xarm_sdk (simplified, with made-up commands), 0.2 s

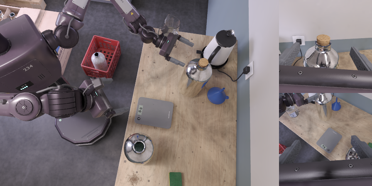R 453 256 1453, 5 70 -71, 100 -7 0, 110. L 399 661 1264, 86 49 -14, 50 -87 0, 110. Camera 691 188 2100, -29 20 -94, 57 82 0
right.set_servo_cartesian([452.6, 255.9, 1453.2, -180.0, -44.8, 86.1])
right.set_gripper_position(850)
left.set_servo_cartesian([399.4, 660.6, 1263.6, 179.7, -81.7, 30.1])
left.set_gripper_position(850)

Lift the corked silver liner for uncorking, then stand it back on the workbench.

right.set_servo_cartesian([452.7, 256.2, 1453.1, -180.0, -44.8, 86.1])
left.set_servo_cartesian([415.9, 672.6, 1250.2, 179.8, -81.8, 30.0])
left.set_gripper_position(618)
